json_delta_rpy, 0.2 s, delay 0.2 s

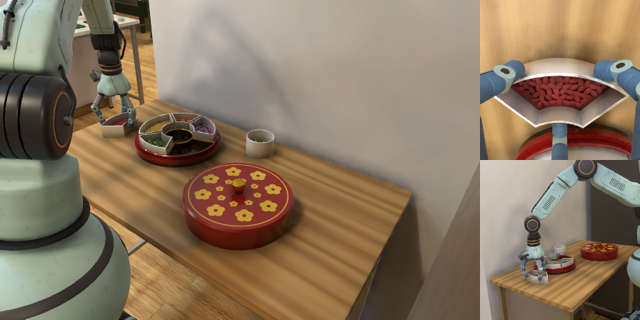R 397 381 41, -1 0 -100, 89 -46 -1, 78, tips 0 -47 147, 40 23 147, -42 24 147. Base. Camera -227 -514 556, 69 48 -54, 58 -81 3

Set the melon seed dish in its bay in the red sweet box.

{"arm": {"position": {"x": 0.3, "y": -0.9, "z": 2.6}, "grip": 0.42}}
